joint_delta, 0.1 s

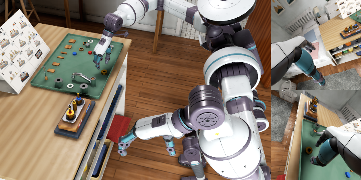R joints 114 54 -83 112 83 -55 2, 709 -123 898, 0 -1 -100, 57 82 -1, 28, tips 21 24 153, 22 92 154, 9 54 92. L joints 15 78 72 104 87 -108 3, 451 679 1229, 1 0 -100, -100 0 -1, 119, tips 21 14 152, 30 -130 154, 6 -130 154. Torso joints 351. Camera 505 1171 1927, 0 -73 -68, -100 -6 6

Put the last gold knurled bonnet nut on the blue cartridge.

R498499500500501502495501t500500500i499500500m500500500
